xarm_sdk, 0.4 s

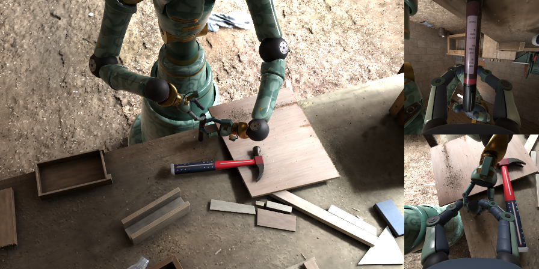R 344 -51 150, 19 72 -67, 97 -26 0, 20, tips 0 -17 96, 0 14 96. L 349 -47 80, -54 -77 -34, 82 -57 0, 11, tips 0 10 96, 0 -12 96. Camera 1051 -358 1272, -48 21 -85, 33 94 5
right.set_servo_cartesian([343.6, -50.7, 150.1, 179.6, -48.2, 75.5])
right.set_gripper_position(207)
right.move_thumb(0.0, -16.8, 96.2)
right.move_index(0.0, 14.4, 96.2)
left.set_servo_cartesian([348.8, -46.8, 80.0, 179.5, 70.3, 54.8])
left.set_gripper_position(116)
left.move_thumb(0.0, 10.3, 96.0)
left.move_index(0.0, -12.0, 96.4)

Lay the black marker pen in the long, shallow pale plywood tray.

right.set_servo_cartesian([343.7, -51.0, 143.6, 179.8, -59.7, 75.4])
right.set_gripper_position(274)
right.move_thumb(0.0, -18.5, 96.4)
right.move_index(0.0, 18.1, 96.5)
left.set_servo_cartesian([348.6, -46.4, 79.3, 179.4, 70.2, 54.6])
left.set_gripper_position(5)
left.move_thumb(0.0, -8.8, 84.6)
left.move_index(0.0, 15.3, 78.1)
